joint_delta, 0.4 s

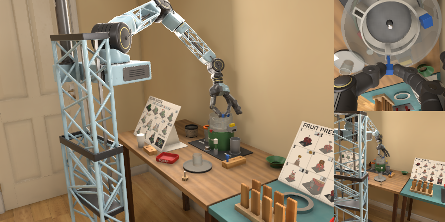R joints -27 70 -41 98 38 37 12, 689 -110 231, -15 -30 -94, 78 -62 7, 8, tips 0 -16 175, 30 96 176, 0 14 177, -30 94 176. Torso joints 846. Camera -668 -1169 707, 64 73 -25, 74 -67 -5

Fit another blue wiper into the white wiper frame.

R501498503503501494499492t500518492i500500500m500472486r500501500
